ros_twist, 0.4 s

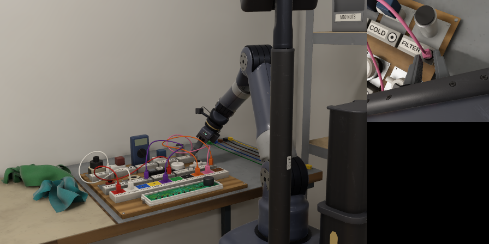R 597 -90 59, 49 32 -82, 55 -83 1, 23. Base. Camera -724 911 547, 79 -57 -22, -59 -81 -3

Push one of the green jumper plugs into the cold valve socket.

twist: {linear: {x: -0.032, y: -0.018, z: 0.181}, angular: {x: -0.07, y: 0.31, z: -0.10}}
gripper: {position: 0.023}
cmd_vel: {linear: {x: 0.000, y: 0.000}, angular: {z: 0.000}}
